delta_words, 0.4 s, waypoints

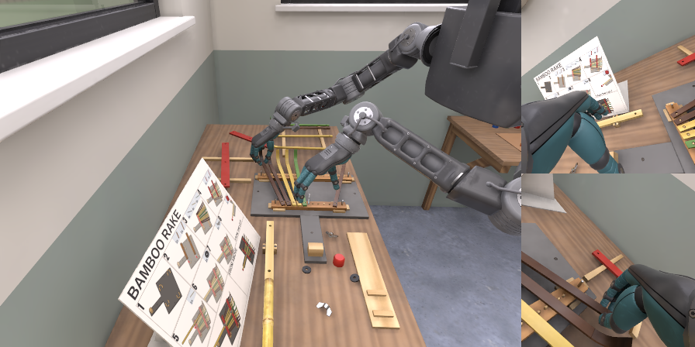R 7 612 1057, 0 100 2, -96 0 -27, 8, tips 16 35 124, 23 58 125, 6 58 125, -10 43 56. L 151 489 688, 0 100 0, 95 0 31, 96, tips 15 12 123, 21 -106 124, 4 -106 125, -13 -107 122. Base. Camera 650, 0 54 84, 100 0 0

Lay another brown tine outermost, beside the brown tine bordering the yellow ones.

R down 11 away 1 tipnear 1 close 8t500508498i499496498m500497499r500500500 L right 0 B500500500
